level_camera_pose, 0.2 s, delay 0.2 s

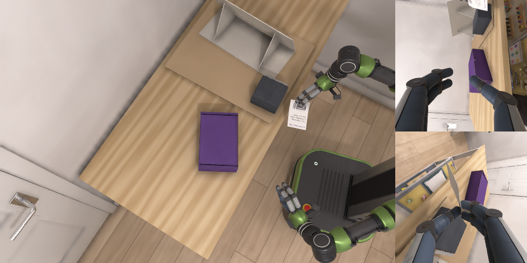R 403 1196 546, -69 57 -45, -48 -82 -30, 0, tips 0 -8 144, 12 6 146, -12 6 146. L 294 1194 202, -46 0 89, 0 100 0, 30, tips 0 24 145, 12 -23 147, -12 -23 146. Base. Camera 2144, 0 94 33, 100 0 0
R601799386431557455452418470000t500500500i500500500m500500500 L573799300454500589500600500030t500500500i500500500m500500500 B500500500

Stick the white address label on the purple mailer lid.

R601799385431557456452418469000t500506497i500493497m500494498 L573799299454500589500600500030 B494578417
